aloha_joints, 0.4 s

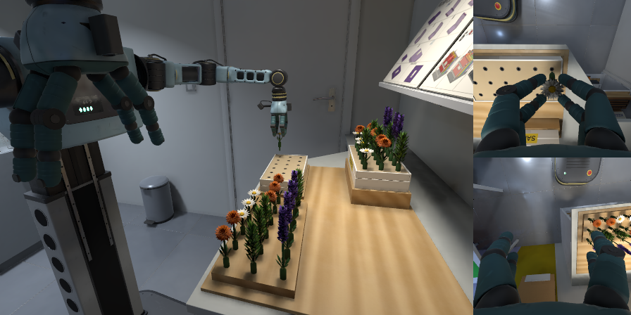R joints 138 55 -124 107 -64 90 134, 438 -250 346, 0 0 -100, 0 100 0, 112, tips 19 -66 131, 19 66 131, -19 66 131, -19 -66 131. L joints 81 87 -88 79 91 -83 -92, 412 577 173, 0 0 -100, -9 100 0, 17, tips 19 17 131, 19 -17 131, -19 -17 131, -19 17 131. Torso joints 727. Base. Camera 685 -422 413, -41 85 -32, 91 42 -6
[1.413, 1.515, -1.529, 1.383, 1.584, -1.450, -1.614, 0.15, 0.019, 0.017, 0.131, 0.019, -0.017, 0.131, -0.019, -0.017, 0.131, -0.019, 0.017, 0.131, 2.405, 0.954, -2.162, 1.872, -1.109, 1.565, 2.347, 1.00, 0.019, -0.066, 0.131, 0.019, 0.066, 0.131, -0.019, 0.066, 0.131, -0.019, -0.066, 0.131, 0.727, 0.000, 0.000, 0.000]

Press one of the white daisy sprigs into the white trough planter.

[1.375, 1.500, -1.550, 1.367, 1.592, -1.392, -1.615, 0.01, 0.019, 0.011, 0.129, 0.019, -0.007, 0.127, -0.019, -0.007, 0.127, -0.019, 0.008, 0.128, 2.404, 0.954, -2.162, 1.871, -1.109, 1.565, 2.347, 1.00, 0.019, -0.066, 0.131, 0.019, 0.066, 0.131, -0.019, 0.066, 0.131, -0.019, -0.066, 0.131, 0.727, 0.000, 0.000, 0.000]
